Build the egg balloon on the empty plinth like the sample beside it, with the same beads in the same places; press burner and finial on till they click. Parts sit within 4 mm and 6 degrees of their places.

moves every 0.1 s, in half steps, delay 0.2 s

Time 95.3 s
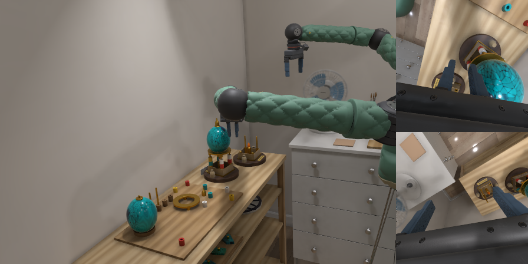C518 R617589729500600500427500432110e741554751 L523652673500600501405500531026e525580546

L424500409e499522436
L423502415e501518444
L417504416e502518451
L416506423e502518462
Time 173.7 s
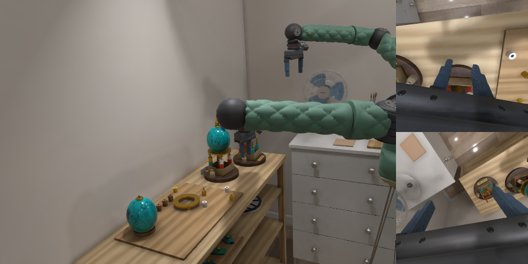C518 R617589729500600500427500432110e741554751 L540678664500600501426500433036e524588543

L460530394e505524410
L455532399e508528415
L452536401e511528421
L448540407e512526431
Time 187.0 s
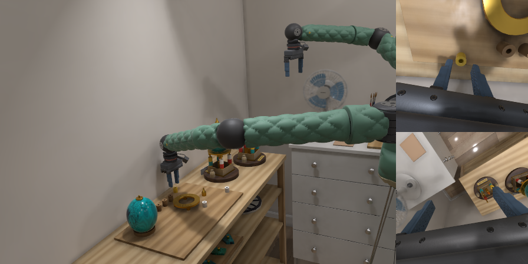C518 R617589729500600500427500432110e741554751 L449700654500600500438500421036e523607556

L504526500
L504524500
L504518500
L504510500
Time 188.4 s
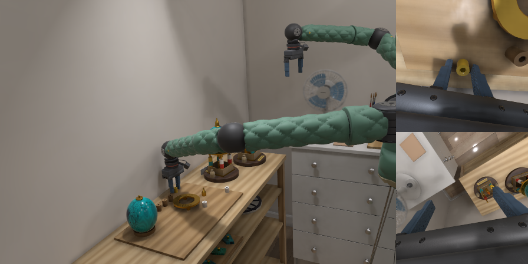C518 R617589729500600500427500432110e741553751 L450708654500600500438500421036e523611558

hold
L504496500500500500481
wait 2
L502494499
hold
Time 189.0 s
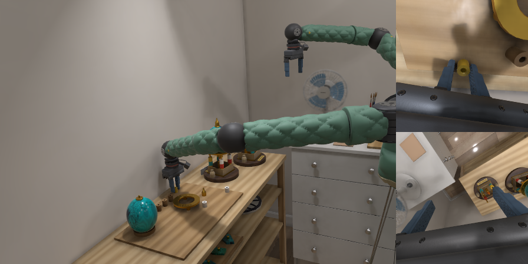C518 R617589729500600500427500432110e741553751 L450708655500600500438500421021e524611558

hold
L508484498500500500494
L516466496e501492511
L537448493e498476492
L569442489e496466468
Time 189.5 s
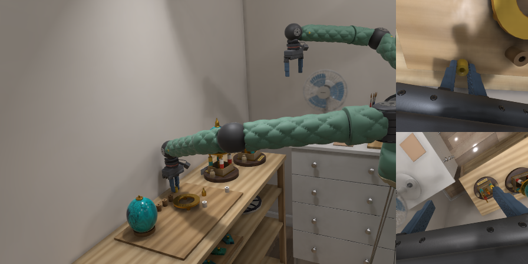C518 R617589729500600500427500432110e741553751 L451706654500600500439500421021e523609556

L593450487e500468454
L606456489
L610462496
L613468501
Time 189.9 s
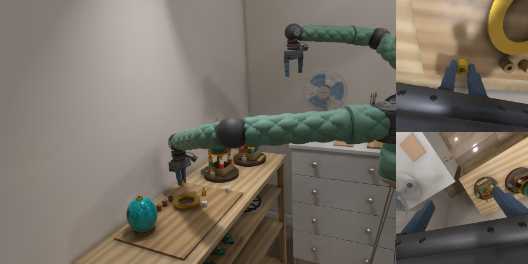C518 R617588729500600500427500432110e741553751 L467696652500600500438500421021e523600543

L612470508e501484490
L613468515e501482502
L609466519e501486506
L610468526e500488521
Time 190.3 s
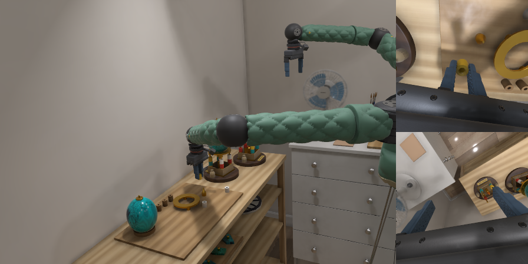C518 R617589729500600500427500432110e741554751 L490690654500600500438500421021e523596536

L607470532e500488532
L604468538e499488544
L603466546e500490553
L599466550e501486559
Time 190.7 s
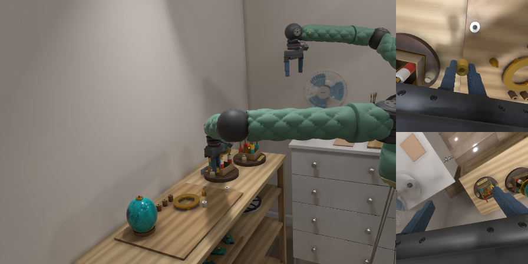C518 R617589729500600500427500432110e741554751 L511684660500600500438500421021e523592538

L596468557e502488570
L591466564e504490580
L586466571e506492588
L580466574e510488595
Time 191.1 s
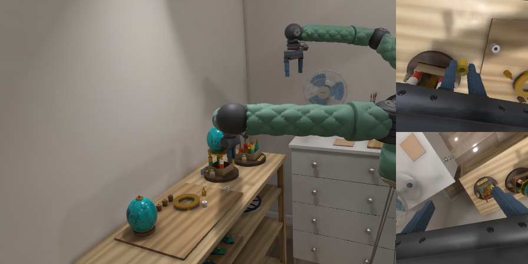C518 R617589729500600500427500432110e740554751 L528678669500600500438500421021e524588549

L577466581e513486598
L569466583
L565470588
L560470590e524496605
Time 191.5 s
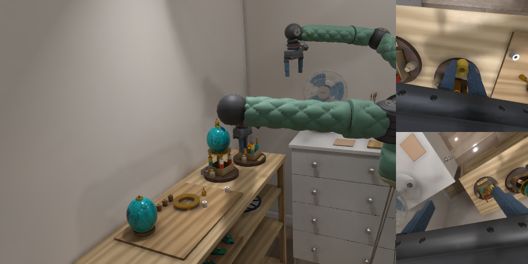C518 R617589729500600500427500432110e740554751 L544672685500600500438500421021e526584566

L554470593e530496611
L546470596e534498611
L545474601e539506616
L539476602e543508611
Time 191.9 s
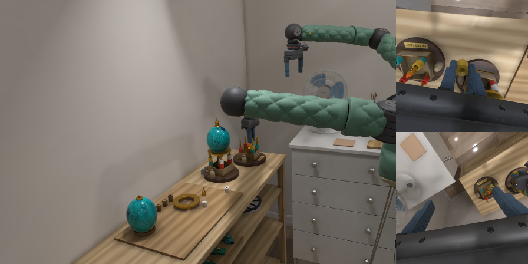C518 R617589729500600500427500432110e741553751 L555666705501600500439500421021e532581586

L533478605
L529480605
L523488604
L518498602e561528610
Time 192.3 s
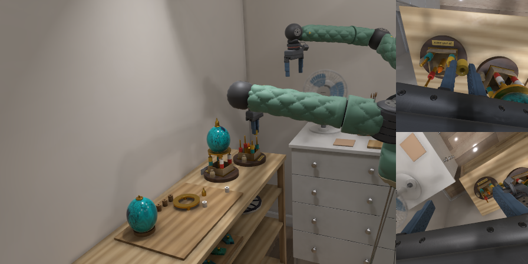C518 R618589730500600500427500432110e741554751 L563662729501600499438500421021e540582606

L511514585
L505524559
L499526528
hold
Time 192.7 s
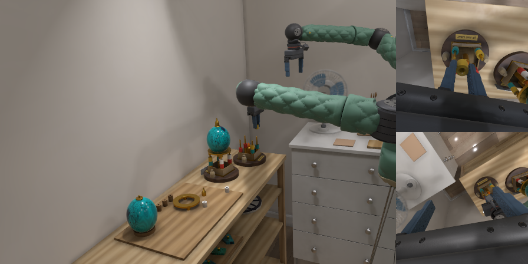C518 R618589730500600500427500432110e740553751 L566664746501600499438500421021e550586623

L498500497
hold
L501496497501500502500
hold
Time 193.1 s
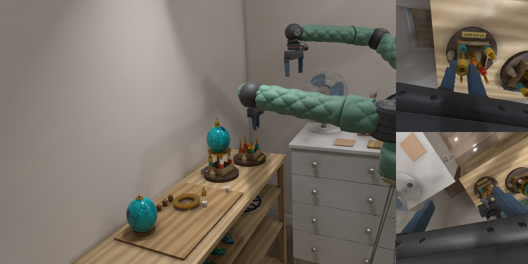C518 R617589729500600500427500432110e740553751 L566666749500600500438500421021e551587624

hold
L497506495
L494514494
L496520493
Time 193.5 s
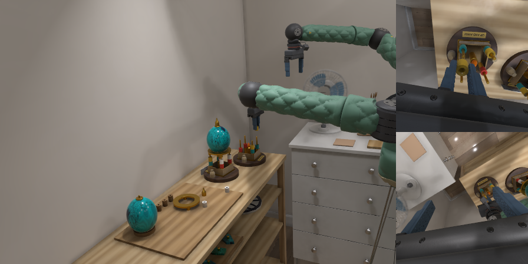C518 R618589730500600500427500432110e741553751 L566667749500600500438500421021e551587624

L498520497
L501530497e513530523
L501542497e513536523
L501548497e512542521
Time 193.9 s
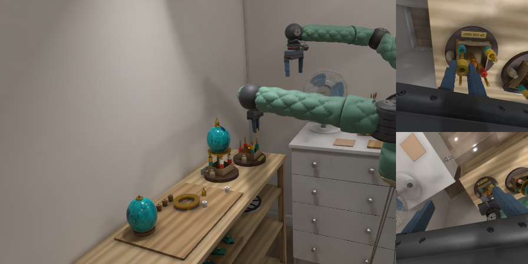C518 R617589729500600500427500432110e741553751 L565671749500600500438500421021e550590624

L500550496e511544519
L500550496e512546521
L501548497e512544518
L501534497e513536520
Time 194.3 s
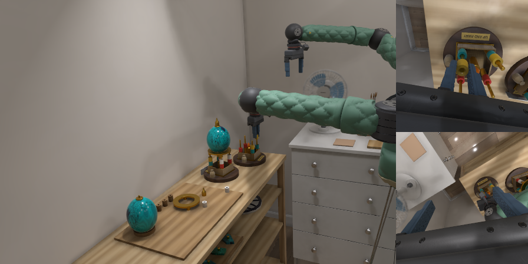C518 R618589730500600500427500432110e740553751 L565682749500600500438500421021e551596625

L501514497
hold
hold
L501498497
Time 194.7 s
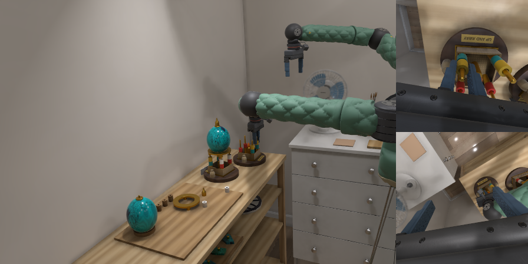C518 R618589730500600500427500432110e741553751 L565688749500600500438500421021e551598626

hold
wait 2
L498498497
L497500495
hold
